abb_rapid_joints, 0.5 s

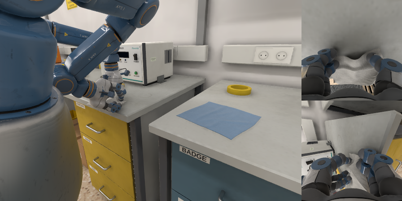R joints 29 75 27 130 36 -107 155, 420 -227 920, 59 -61 -53, -38 36 -85, 22, tips 0 -24 116, 15 22 117, -15 21 117. L joints -19 102 53 33 102 -76 -83, 524 -206 903, 0 0 -100, -74 -67 0, 60, tips 0 43 115, 15 -40 117, -15 -40 117. Torso joints 298. Camera -198 -318 1135, 93 -7 -35, -9 -100 -4
T_ROB_R: MoveAbsJ [28.8,75.4,27.0,129.9,36.0,-107.0,155.4], vmax, fine, tool0;
T_ROB_R: g_MoveTo 22.5;
T_ROB_R: Set_thumb [0.0,-23.5,115.6];
T_ROB_R: Set_index [14.8,22.2,116.9];
T_ROB_R: Set_middle [-15.3,20.9,116.7];
T_ROB_L: MoveAbsJ [-19.2,102.5,53.0,33.4,102.3,-75.6,-82.9], vmax, fine, tool0;
T_ROB_L: g_MoveTo 59.8;
T_ROB_L: Set_thumb [0.0,42.6,115.4];
T_ROB_L: Set_index [15.0,-39.9,117.2];
T_ROB_L: Set_middle [-14.8,-39.7,117.0];
Set_torso [297.9];

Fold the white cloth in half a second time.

T_ROB_R: MoveAbsJ [28.5,75.8,26.7,129.0,36.4,-106.8,154.6], vmax, fine, tool0;
T_ROB_R: g_MoveTo 27.2;
T_ROB_R: Set_thumb [0.0,-23.8,115.5];
T_ROB_R: Set_index [14.7,25.1,118.9];
T_ROB_R: Set_middle [-15.4,28.4,119.4];
T_ROB_L: MoveAbsJ [-19.7,103.3,53.2,31.5,102.2,-74.9,-83.8], vmax, fine, tool0;
T_ROB_L: g_MoveTo 74.2;
T_ROB_L: Set_thumb [0.0,48.8,115.5];
T_ROB_L: Set_index [15.0,-46.9,117.2];
T_ROB_L: Set_middle [-15.4,-49.1,117.0];
